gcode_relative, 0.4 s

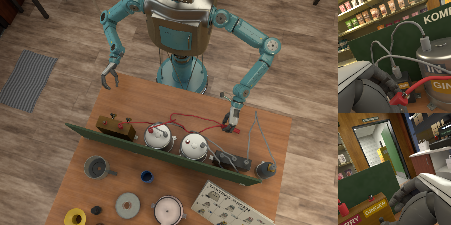R 526 -268 993, 73 56 -40, 65 -75 14, 31, tips 15 24 124, 21 70 125, 4 70 126. L 573 410 947, 33 -29 -90, -90 -38 -21, 17, tips 15 -31 124, 22 -62 125, 6 -64 125. Base. Camera 1039 300 2409, -30 -14 -94, -29 96 -5

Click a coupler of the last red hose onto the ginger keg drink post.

T1 G91 G1 X0.0 Y0.0 Z0.0 A0.0 B0.0 C0.0 S30.9
T2 G91 G1 X0.6 Y-34.8 Z35.9 A-13.3 B-6.3 C8.2 S2.1
